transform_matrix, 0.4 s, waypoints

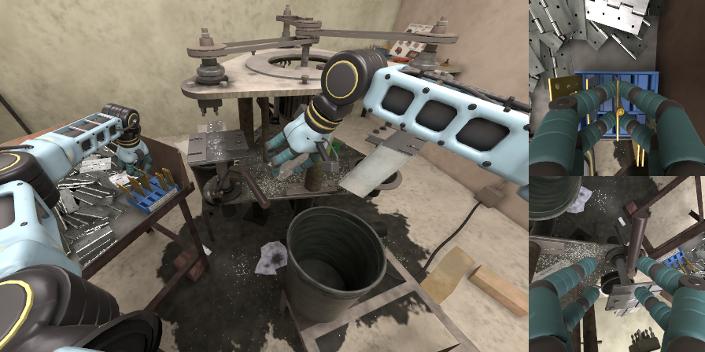R 472 179 297, 9 44 -89, -78 59 21, 39, tips 19 -28 131, 19 28 131, -19 28 131, -19 -28 131. L 411 705 114, 1 26 -97, 100 -3 0, 0, tips 19 6 131, 19 -5 130, -19 -6 129, -19 6 130. Base. Head 29 40. Camera 128 44 572, 67 36 -65, 48 -88 0
right matrix: -0.615 -0.783 0.092 0.472 -0.679 0.585 0.444 0.179 -0.402 0.210 -0.891 0.297; gripper: 0.039; thumb: 0.019 -0.028 0.131; index: 0.019 0.028 0.131; middle: -0.019 0.028 0.131; ring: -0.019 -0.028 0.131
left matrix: 0.033 0.999 0.008 0.411 0.965 -0.034 0.259 0.705 0.259 -0.001 -0.966 0.114; gripper: 0.000; thumb: 0.019 0.006 0.131; index: 0.019 -0.005 0.130; middle: -0.019 -0.006 0.129; ring: -0.019 0.006 0.130
base: 0.000 0.000 0.000
head: 0.499 0.701

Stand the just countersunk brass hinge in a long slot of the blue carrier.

right matrix: -0.614 -0.784 0.092 0.472 -0.679 0.584 0.445 0.179 -0.403 0.210 -0.891 0.297; gripper: 0.040
left matrix: 0.032 0.999 0.008 0.411 0.965 -0.034 0.260 0.705 0.260 0.000 -0.966 0.103; thumb: 0.019 -0.014 0.119; index: 0.019 0.023 0.111; middle: -0.019 0.019 0.114; ring: -0.019 -0.021 0.111
head: 0.500 0.702
